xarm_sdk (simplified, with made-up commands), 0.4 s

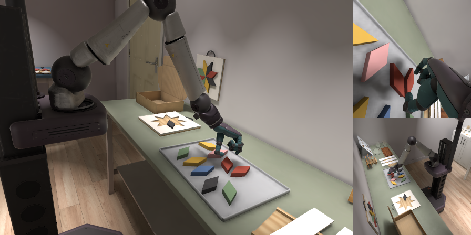R 542 -285 58, -12 -42 -90, 96 -28 0, 32, tips 16 15 108, 16 79 109, 6 44 74, -10 40 66, -21 39 60. Base. Camera -48 -748 465, 54 76 -35, 83 -55 8
arm.set_servo_cartesian([542.3, -285.4, 57.6, 180.0, 26.2, 74.0])
arm.set_gripper_position(283)
arm.move_thumb(15.6, 14.6, 107.7)
arm.move_index(15.6, 79.3, 108.6)
arm.move_middle(6.2, 44.0, 73.8)
arm.move_ring(-9.9, 39.8, 65.8)
arm.move_little(-21.3, 39.0, 59.5)
base.move(0.0, 0.0, 0.0)

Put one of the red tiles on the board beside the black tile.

arm.set_servo_cartesian([543.0, -294.4, 48.0, 179.8, 27.6, 75.2])
arm.set_gripper_position(285)
arm.move_thumb(15.6, 14.0, 108.5)
arm.move_index(15.8, 79.8, 108.3)
arm.move_middle(6.2, 44.1, 73.6)
arm.move_ring(-9.9, 39.9, 65.3)
arm.move_little(-21.1, 39.1, 58.6)
